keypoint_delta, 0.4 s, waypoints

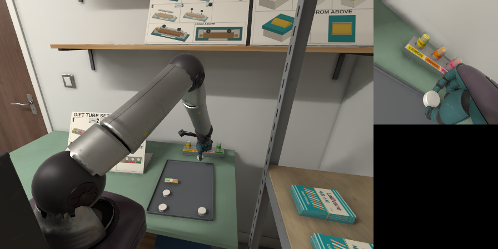R 77 546 840, 0 100 0, 16 0 99, 15, tips 15 26 125, 15 69 125, 6 44 67, -9 41 60, -22 40 54. Base. Camera 612, 0 40 92, 100 -1 0

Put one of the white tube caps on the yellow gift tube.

R449450610504500514500500486t501505499i501495499m500500500r500500500l500500501 B500500500
